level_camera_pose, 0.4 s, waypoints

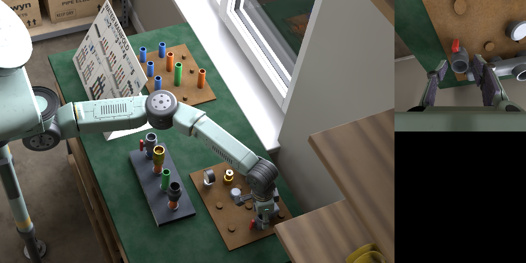R 342 1613 916, 17 98 3, -17 0 99, 55. Base. Camera 2431, 7 79 61, 100 -8 0
R586903479517598503483500599055 B500500500

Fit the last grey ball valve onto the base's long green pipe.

R585903479517598503483500599009
